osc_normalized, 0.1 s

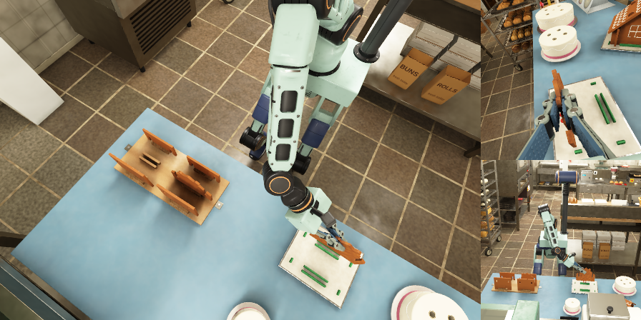R 538 282 133, 8 81 -59, 100 -9 0, 6. Base. Camera 729 47 819, -36 -14 -92, -48 88 5

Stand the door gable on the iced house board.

[0.000, 0.000, -0.004, 0.000, 0.000, 0.000, 1.00, 0.000, 0.000, 0.000]
